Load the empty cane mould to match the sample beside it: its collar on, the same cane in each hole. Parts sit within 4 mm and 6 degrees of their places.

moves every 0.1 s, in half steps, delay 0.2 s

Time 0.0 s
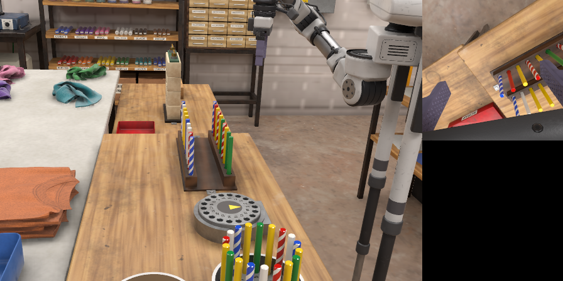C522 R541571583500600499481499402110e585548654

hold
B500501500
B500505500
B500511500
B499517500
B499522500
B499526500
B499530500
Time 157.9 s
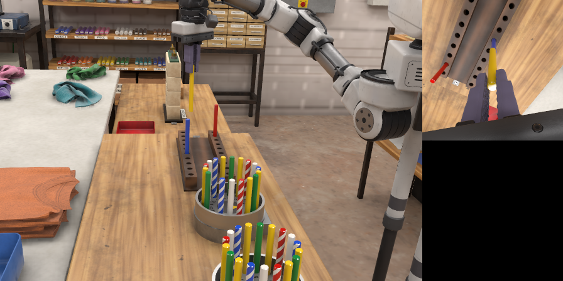C522 R492571537500600501433500426010e566543576

R521480389e465484464
R521482389e454500462
R521484391
R522486390e454496452
R521488389e446502448
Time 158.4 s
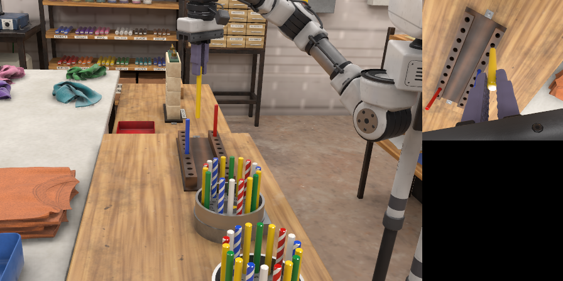C522 R498566508500600500433500426010e557539565

R519496390
R519502390e451502439
R522506390e448510434
R519512396
R517522407
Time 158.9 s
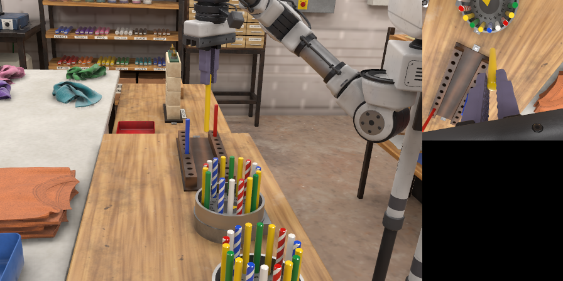C522 R504564478500600500433500426010e544539549

R515532424
R512544446
R506556468e469542489
R500568487e468556504
R499578498e478550514
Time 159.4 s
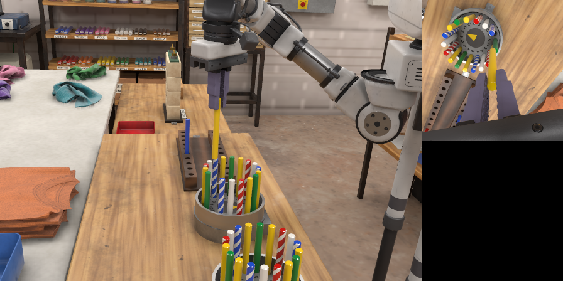C522 R508573458500600501433501426010e536542539

R500584500
R500582500
R498572501
R500548503
R501522502
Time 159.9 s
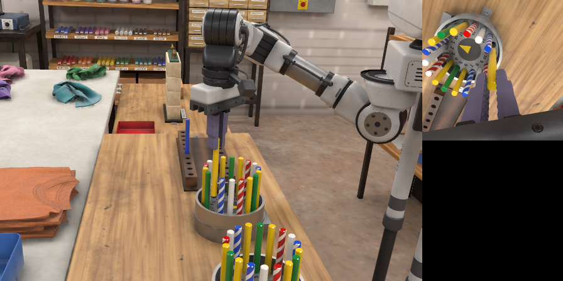C522 R508594456500600500433500426010e531554542

hold
hold
hold
R498504501
R498510501
R498520501
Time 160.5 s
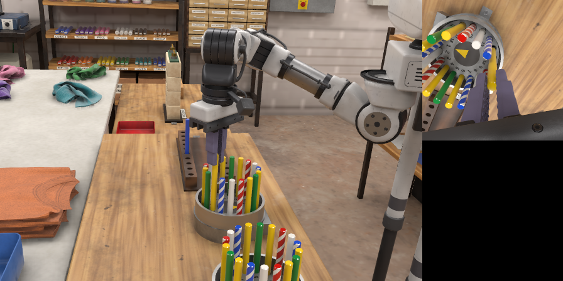C522 R508598457500600500433500426010e531555543

R500528500
R500536500
R500538500
R500536500
R500528500
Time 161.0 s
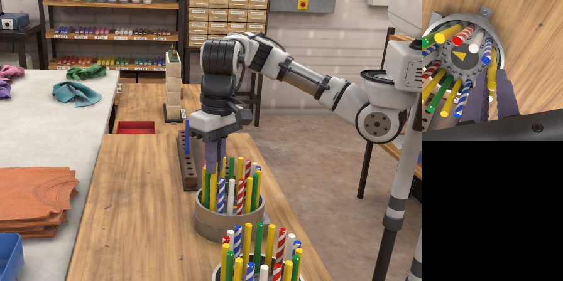C522 R508606457500600500433500426010e530559544

R500516500
hold
hold
hold
R500500500501500502512
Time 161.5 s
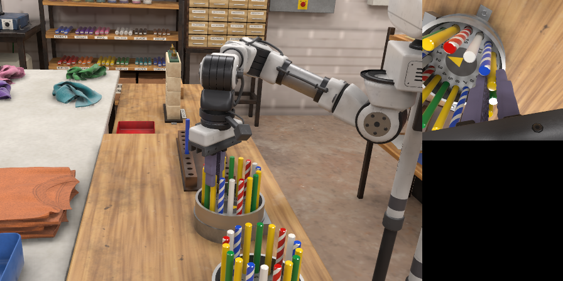C522 R508611457500600500433500426010e530561544

hold
R500500500500500500500
hold
hold
hold
R500486500500500500540
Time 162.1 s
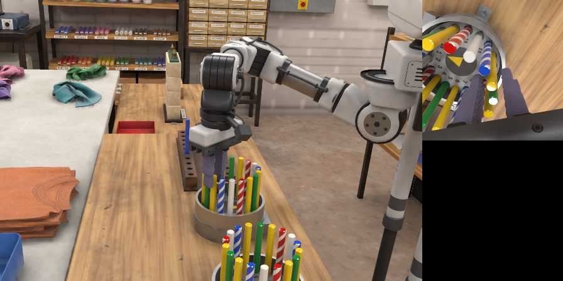C522 R508611457500600500433500426022e530560544

R500460500500500500540
R508438504500500500540
R523428507500500500540
R548430517500500500540
R573436527500500500530
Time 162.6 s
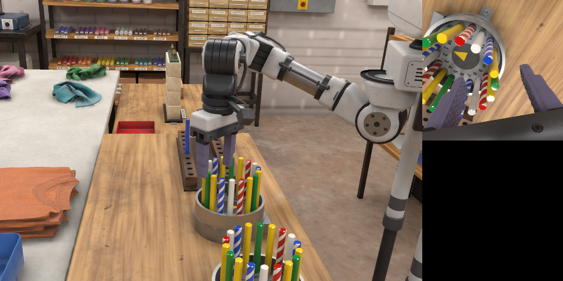C522 R510599458500600500433500426079e532555544

R591444534
R598450536
R590460532
R571474527
R546488518
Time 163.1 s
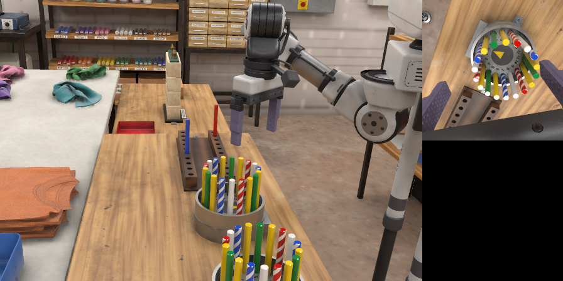C522 R534584467499600500433499426109e541547554

R522498509
hold
hold
hold
hold
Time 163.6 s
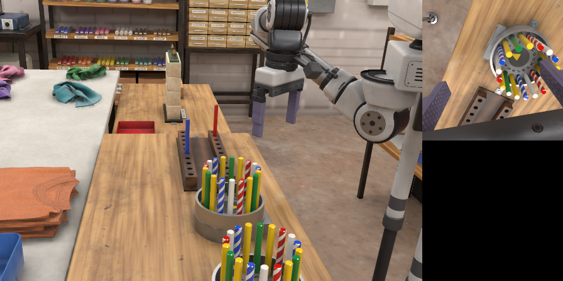C522 R538583469500600500433500426109e543547556

hold
hold
hold
hold
hold
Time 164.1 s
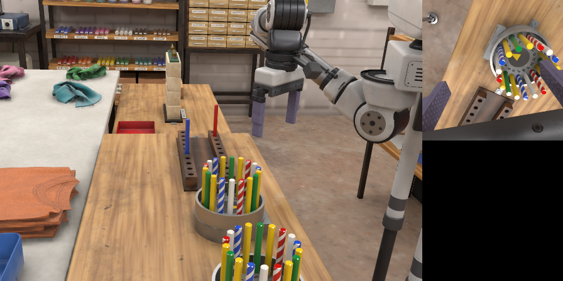C522 R538583469500600500433500426109e543547556

hold
hold
hold
hold
hold
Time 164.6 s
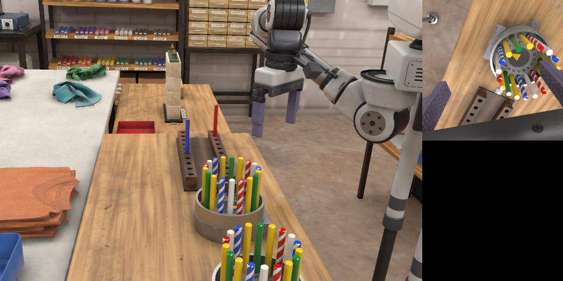C522 R538583469500600500433500426109e543547556

done
